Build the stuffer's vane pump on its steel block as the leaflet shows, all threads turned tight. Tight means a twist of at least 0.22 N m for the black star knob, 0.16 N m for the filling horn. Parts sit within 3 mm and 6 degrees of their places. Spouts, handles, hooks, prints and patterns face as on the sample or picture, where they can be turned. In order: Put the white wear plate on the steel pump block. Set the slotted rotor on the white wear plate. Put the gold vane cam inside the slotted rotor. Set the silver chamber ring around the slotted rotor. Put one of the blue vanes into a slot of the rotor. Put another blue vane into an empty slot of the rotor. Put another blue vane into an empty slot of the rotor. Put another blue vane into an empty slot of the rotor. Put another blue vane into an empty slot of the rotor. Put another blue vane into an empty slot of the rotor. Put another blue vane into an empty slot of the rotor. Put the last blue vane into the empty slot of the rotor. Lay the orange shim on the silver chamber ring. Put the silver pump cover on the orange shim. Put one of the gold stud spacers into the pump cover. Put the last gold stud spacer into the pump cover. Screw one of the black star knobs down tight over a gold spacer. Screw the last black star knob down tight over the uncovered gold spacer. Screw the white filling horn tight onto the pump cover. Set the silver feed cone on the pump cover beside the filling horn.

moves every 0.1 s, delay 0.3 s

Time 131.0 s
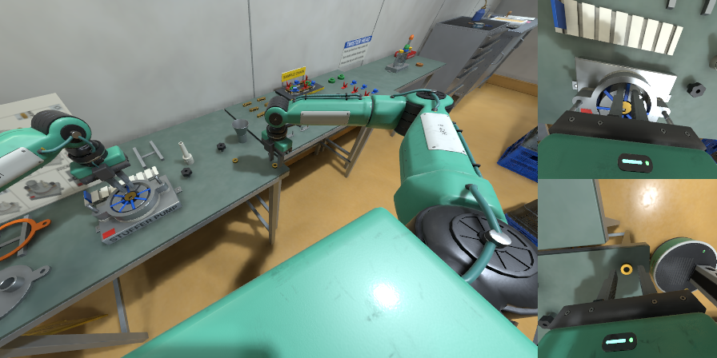C550 R509627376499600500567500426038e598561355 L391611334503600502579496562014e356561245

L497493499
L492488499
L476489499
L460496499499501501504
L448501499
L446503499499500501500
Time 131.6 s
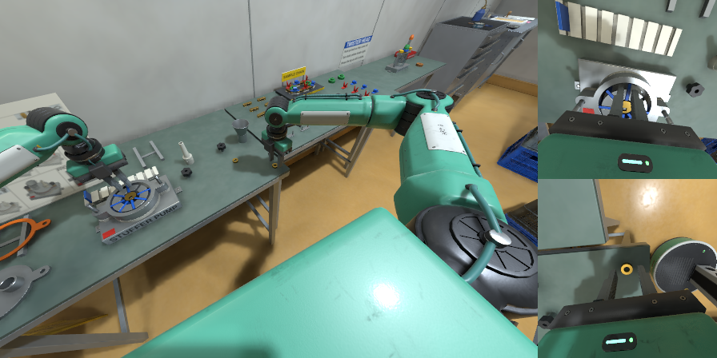C550 R509627376500600500567500426038e599561355 L389609334503600503579496562014e356560245

L445504499
L448504500500500502500
L455509499500500502500
L465514499
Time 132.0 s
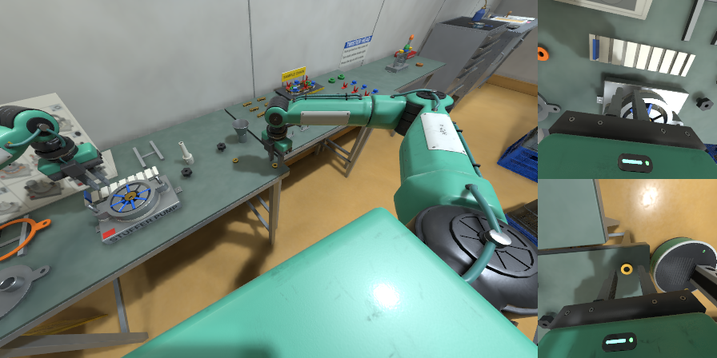C550 R509627376500600500567500426038e599561355 L370609333502600501579497561018e354560241

L480517499
L492516499500500501500
L500510499
hold
